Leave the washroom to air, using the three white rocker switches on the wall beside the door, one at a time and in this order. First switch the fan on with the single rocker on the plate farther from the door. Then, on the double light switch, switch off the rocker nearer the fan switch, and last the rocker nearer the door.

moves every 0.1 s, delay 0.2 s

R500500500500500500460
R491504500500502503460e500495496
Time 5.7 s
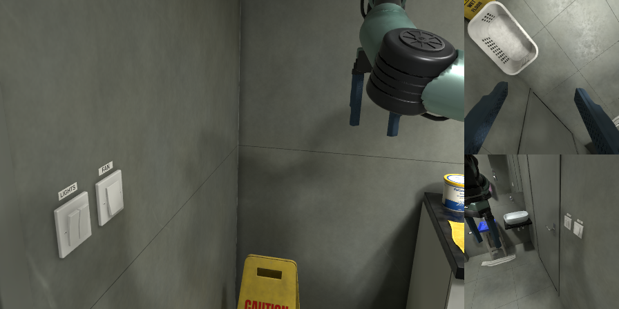C518 R566549444500600500550500414080e551515376

R477509499499504507460e501486490
R463515498498506511460e501483486
R452519498498509514460e499492487
R447521498498510515468e497501489
R446522498498510516500
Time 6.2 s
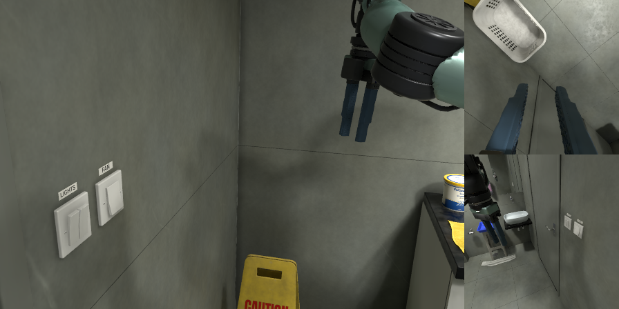C518 R554554443487599498543504410025e552510372

R446522498498510517500
R446521499499510517500
R446520499499510517500
R447520499498510516500
R447520499498510516500
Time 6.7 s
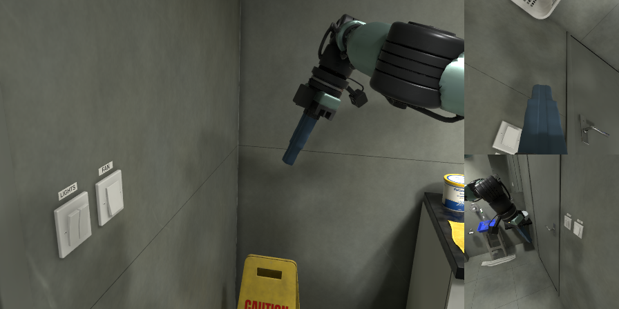C518 R524566442458591500523511403000e550512367

R446520499499510517500
R447520500499510517500
R447520500499510517500
R447520500499510517500
R448520500498510516500
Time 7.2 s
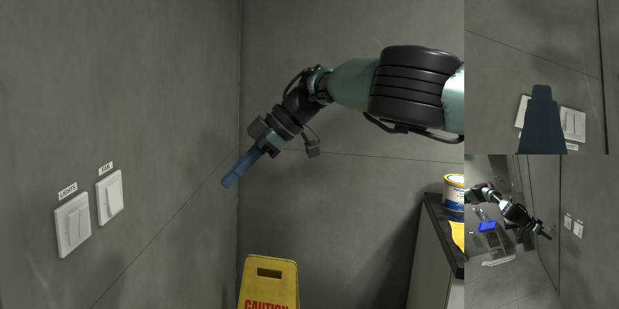C518 R494578442433573507501510401000e548518364

R449520501498510516500
R449519501499510517500
R454517501499509515500
R463514501499508512500
R477509501500506508500
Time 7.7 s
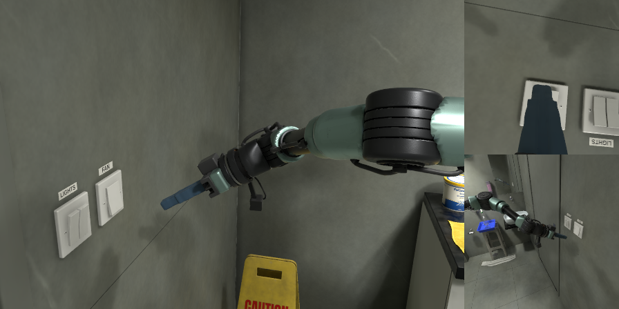C518 R465588441416550519480503402000e547529364

R492504500
R499501500
hold
hold
hold
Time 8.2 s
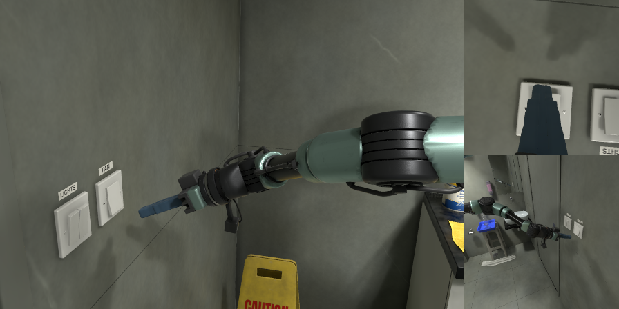C518 R457592441413542524473500404000e547536366

R486498500500499500500
R473497500
R474498502
R480499503
R487499502
R493500501
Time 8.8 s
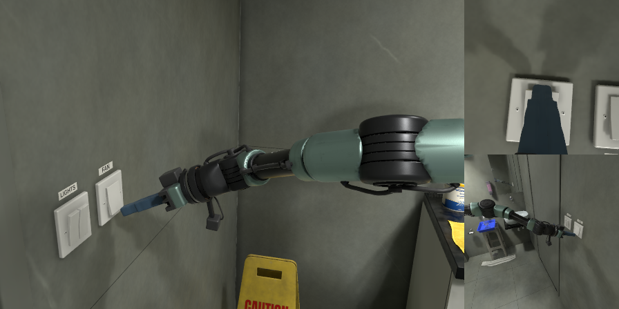C518 R447591442413543523474500403000e549538372

hold
R498501499500500500510
R500501500500500500505
hold
R500499500
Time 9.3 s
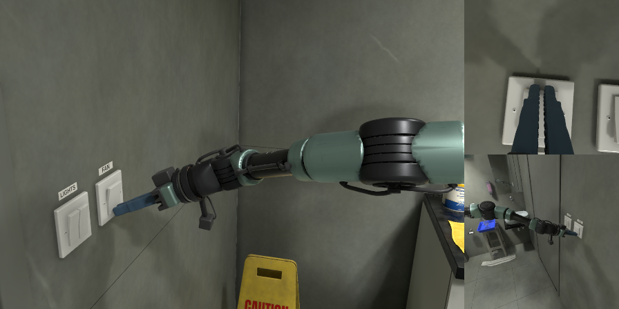C518 R445591442413543523474500403010e550540376

hold
hold
hold
R505500498
R510498493
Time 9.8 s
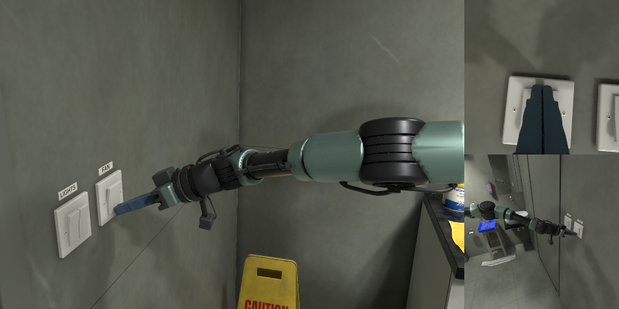C518 R445591442413542523474500403000e550540375

R507493479
R502489467
R497486460
R492485459
R488486464
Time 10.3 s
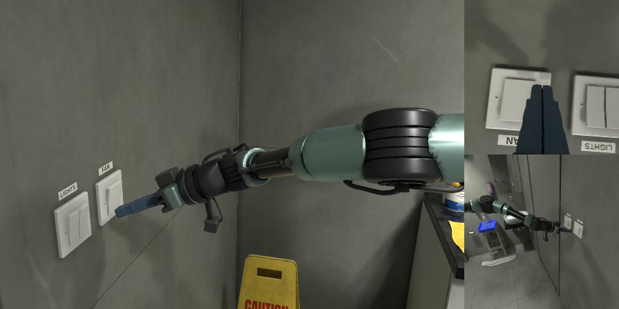C518 R447587432412542523474500403000e547534363

R485489472
R484494484
R484497495
R489499502
R495500501
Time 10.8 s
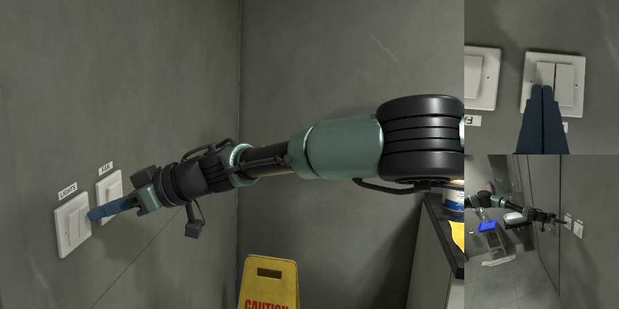C518 R440581416413542523474500403000e546529351

R503500498
R508500493
R505500485
R499500479
R493500485
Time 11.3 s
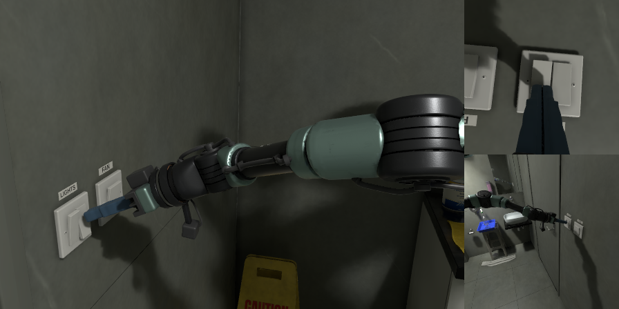C518 R440581415413543523474500403000e546529351

R489500494
R490500501
R494500502
hold
hold
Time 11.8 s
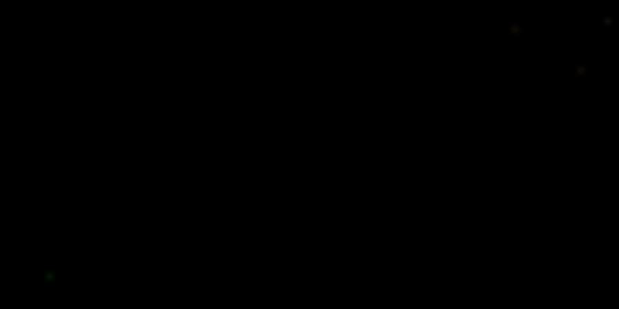C518 R436581410413542523474500403000e546529349

hold
R504500498
R512499496
R522496494
R530491492500500500540
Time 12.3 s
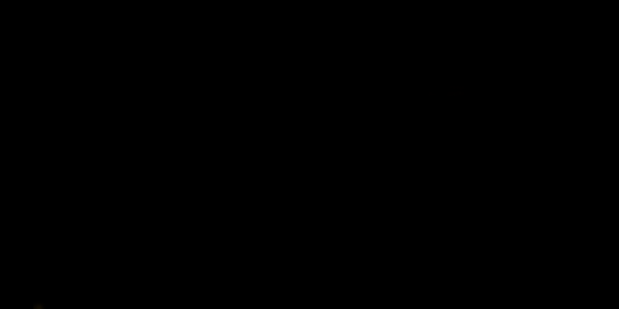C518 R437581409413543523474500403000e546529348

R535489491500500500540
R536488491500500500540
R529489492500500500540
R521492494500500500540
R511496498500500500531
